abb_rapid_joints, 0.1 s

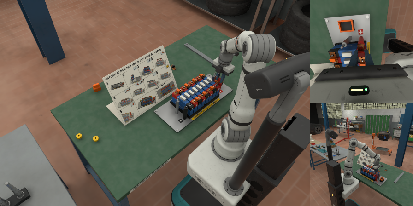R joints 44 6 126 0 49 48, 332 -265 146, 0 0 -100, -100 4 0, 19. Torso joints 462. Base. Camera -139 691 1117, 47 -44 -76, -69 -72 -1
MoveAbsJ [44.3,5.9,125.7,0.1,48.6,47.9], vmax, fine, tool0;
g_MoveTo 19.4;
Set_torso [462.4];
Set_base [0.0,0.0,0.0];

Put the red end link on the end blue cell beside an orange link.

MoveAbsJ [44.5,6.4,126.2,0.5,47.5,47.7], vmax, fine, tool0;
g_MoveTo 10.4;
